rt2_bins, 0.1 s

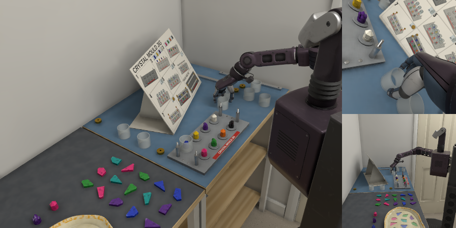R 576 -85 35, 0 0 -100, 44 90 0, 31, tips 13 10 104, 13 71 106, 5 36 62, -8 34 55, -18 32 50. Base. Camera -375 555 759, 76 -32 -57, -42 -90 -6

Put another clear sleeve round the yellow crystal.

0 128 128 128 128 128 128 171 129 126 128 128 128 128 128 128 128 128 128 128 128 128 128 128 128 128
